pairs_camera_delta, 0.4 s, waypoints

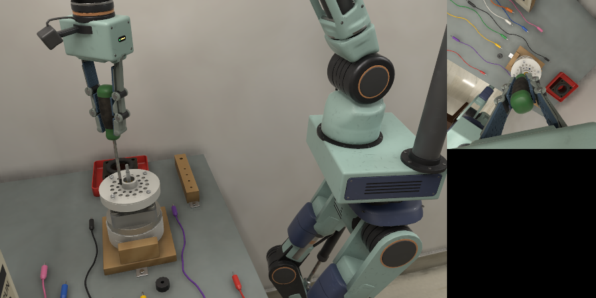R -202 -50 721, 0 87 50, -91 -20 35, 26. Base. Camera 642, 0 -86 -51

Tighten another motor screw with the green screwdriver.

position x=-18 y=+1 z=-6 rotation rx=+0.1 ry=-43.3 rz=-24.7 grip=-26 | base forward=+0 left=+0 turn_left=+0.0
